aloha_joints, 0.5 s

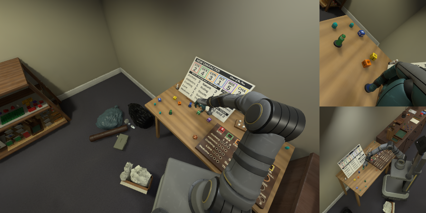R joints 12 37 13 101 -131 -30 83, 535 83 842, 1 0 -100, 60 80 1, 20, tips 12 17 104, 12 62 105, 5 36 62. Torso joints 519. Base. Camera 11 182 1483, 58 19 -80, 31 -95 0
[0.208, 0.639, 0.226, 1.758, -2.278, -0.517, 1.450, 0.24, 0.012, 0.017, 0.104, 0.012, 0.062, 0.105, 0.005, 0.036, 0.062, 0.519, 0.000, 0.000, 0.000]

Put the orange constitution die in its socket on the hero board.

[0.267, 0.730, 0.471, 1.724, -2.312, -0.380, 0.857, 0.25, 0.013, 0.017, 0.104, 0.012, 0.062, 0.105, 0.005, 0.037, 0.061, 0.518, 0.000, 0.000, 0.000]
